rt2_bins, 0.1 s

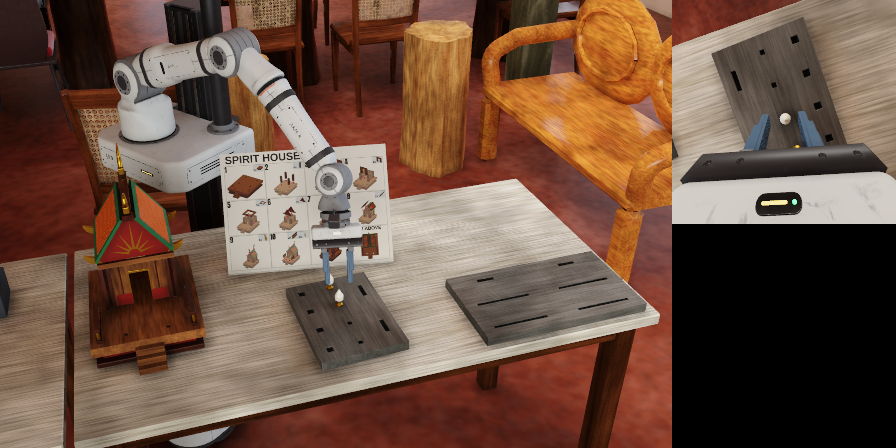R 142 724 101, 27 26 -93, 67 -74 -1, 40. Base. Camera 1241 1605 1105, -66 -54 -52, -62 79 -2

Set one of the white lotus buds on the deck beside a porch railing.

0 128 128 128 128 128 128 162 128 128 128
